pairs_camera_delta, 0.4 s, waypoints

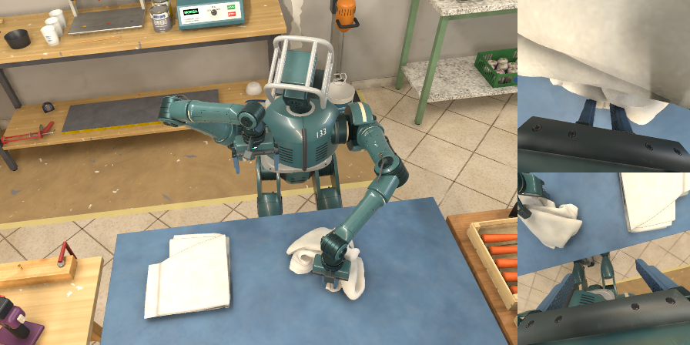R -6 -15 1362, 6 70 71, -100 8 1, 110. L 230 359 1410, 6 70 71, 96 15 -23, 24. Base. Camera 1289, -6 -70 -72

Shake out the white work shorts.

R: position x=+0 y=+1 z=+0 | L: position x=-1 y=+2 z=+3 rotation rx=+0.0 ry=-0.1 rz=+0.0 grip=-10 | base forward=+0 left=+0 turn_left=+0.0
